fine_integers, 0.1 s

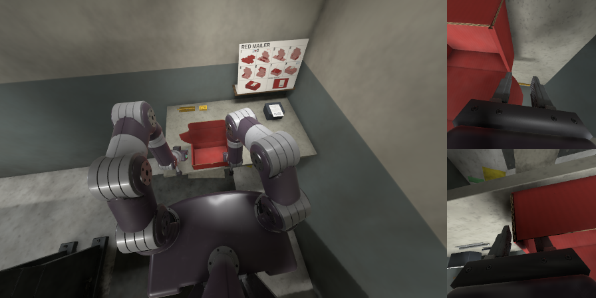R 451 -111 38, 60 0 -80, 0 100 0, 45. L 464 162 120, 66 -11 -74, 16 99 0, 40. Base. Camera 10 -10 865, 50 -7 -86, -14 -99 0
45099,-11067,3810,67,24941,1,4533,46410,16226,11966,1945,23969,-796,4016,0,0,0

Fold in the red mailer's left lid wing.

45142,-10974,3841,67,24928,10,4533,48097,19228,13675,3621,23288,-1619,4016,0,7,4
